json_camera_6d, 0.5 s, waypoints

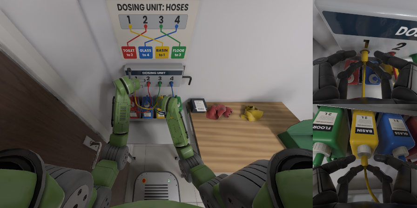R 45 -7 776, -9 -5 100, -99 10 -8, 37, tips 18 -27 131, 18 27 131, -18 11 146, -18 -11 146. L -136 -138 705, 4 -24 97, 100 -5 -5, 37, tips 18 26 131, 18 -26 131, -18 -11 147, -18 10 146. Base. Head 0 52. Camera 845, 0 -62 -78
{"right": {"position": [0.045, -0.007, 0.776], "rotation": [0.091, 0.994, 0.053, -0.992, 0.095, -0.081], "gripper": 0.037, "thumb": [0.018, -0.027, 0.131], "index": [0.018, 0.027, 0.131], "middle": [-0.018, 0.011, 0.146], "ring": [-0.018, -0.011, 0.146]}, "left": {"position": [-0.136, -0.138, 0.705], "rotation": [-0.062, -0.968, -0.242, 0.997, -0.051, -0.051], "gripper": 0.037, "thumb": [0.018, 0.026, 0.131], "index": [0.018, -0.026, 0.131], "middle": [-0.018, -0.011, 0.147], "ring": [-0.018, 0.010, 0.146]}, "base": [0.000, 0.000, 0.000], "head": [-0.001, 0.906]}

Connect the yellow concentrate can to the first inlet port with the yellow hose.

{"right": {"position": [0.046, 0.009, 0.793], "rotation": [0.092, 0.996, 0.019, -0.992, 0.094, -0.082], "gripper": 0.037, "thumb": [0.018, -0.026, 0.131], "index": [0.018, 0.026, 0.131], "middle": [-0.018, -0.001, 0.144], "ring": [-0.018, -0.001, 0.146]}, "left": {"position": [-0.136, -0.149, 0.712], "rotation": [-0.060, -0.966, -0.252, 0.998, -0.049, -0.050], "gripper": 0.037, "thumb": [0.018, 0.026, 0.131], "index": [0.018, -0.026, 0.131], "middle": [-0.018, 0.002, 0.144], "ring": [-0.018, -0.002, 0.144]}, "base": [0.000, 0.000, 0.000], "head": [0.000, 0.906]}
